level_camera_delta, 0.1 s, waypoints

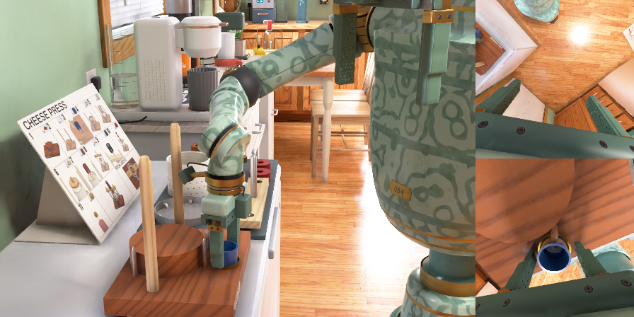R -29 486 954, -1 100 0, 35 0 94, 64. L 143 106 575, 0 100 0, 48 0 -88, 110. Base. Camera 1375, 0 31 95, 100 1 0

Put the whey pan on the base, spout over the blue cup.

R500485500500500500500 L500500500 B500501500
